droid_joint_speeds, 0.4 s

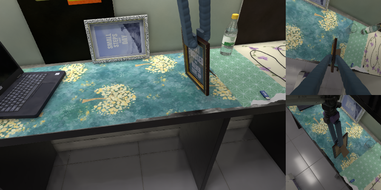R joints -4 41 80 -18 56 4, 864 -51 252, 8 -25 -97, 16 -95 26, 13. Torso joints 271. Camera 309 185 481, 78 -6 -63, -12 -99 -5

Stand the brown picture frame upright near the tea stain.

[0.57, 0.15, -0.43, 0.82, 0.27, -0.84, 1.00, 0.000]
